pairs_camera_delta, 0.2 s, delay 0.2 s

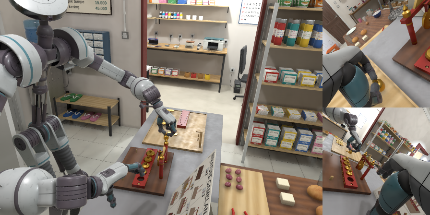R -130 293 866, 30 66 69, 60 -69 41, 119, tips 21 -14 152, 30 130 154, 6 130 154. L 32 159 1355, 0 92 38, -85 -20 48, 0, tips 24 -44 133, 27 -72 135, 9 -55 83. Base. Camera 1620, 4 -91 -41

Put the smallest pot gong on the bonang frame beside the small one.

R: position x=+0 y=+0 z=+0 thumb thumb_x=+0 thumb_y=+0 thumb_z=+0 index index_x=+0 index_y=+0 index_z=+0 middle middle_x=+0 middle_y=+0 middle_z=+0 | L: position x=+1 y=-13 z=-7 thumb thumb_x=+1 thumb_y=-9 thumb_z=-4 index index_x=+1 index_y=+9 index_z=-4 middle middle_x=+0 middle_y=-1 middle_z=-3 | base forward=+0 left=+0 turn_left=+0.0
